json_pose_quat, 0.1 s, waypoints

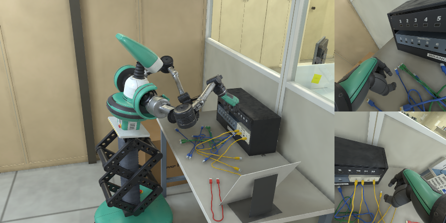R 488 -348 1048, 13 16 -98, 76 -65 -1, 14, tips 15 26 124, 15 68 126, 6 44 74, -10 40 66, -21 39 59. L 458 -18 876, 25 -17 -95, -64 -77 -3, 11, tips 15 -28 124, 15 -65 125, 7 -44 75, -10 -40 66, -22 -39 60. Base. Camera -490 -1685 1776, 36 84 -41, 92 -40 0
{"right": {"position": [0.488, -0.348, 1.048], "rotation": [0.046, -0.903, -0.418, -0.092], "gripper": 0.014, "thumb": [0.015, 0.026, 0.124], "index": [0.015, 0.068, 0.126], "middle": [0.006, 0.044, 0.074], "ring": [-0.010, 0.040, 0.066], "little": [-0.021, 0.039, 0.059]}, "left": {"position": [0.458, -0.018, 0.876], "rotation": [0.037, 0.929, -0.338, 0.146], "gripper": 0.011, "thumb": [0.015, -0.028, 0.124], "index": [0.015, -0.065, 0.125], "middle": [0.007, -0.044, 0.075], "ring": [-0.010, -0.040, 0.066], "little": [-0.022, -0.039, 0.060]}, "base": [0.000, 0.000, 0.000]}

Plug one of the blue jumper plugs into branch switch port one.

{"right": {"position": [0.489, -0.348, 1.048], "rotation": [0.047, -0.905, -0.412, -0.096], "gripper": 0.015, "thumb": [0.015, 0.026, 0.125], "index": [0.015, 0.067, 0.126], "middle": [0.006, 0.043, 0.074], "little": [-0.021, 0.039, 0.060]}, "left": {"position": [0.460, -0.051, 0.851], "rotation": [0.040, 0.929, -0.337, 0.150], "index": [0.014, -0.065, 0.125], "little": [-0.021, -0.039, 0.059]}}
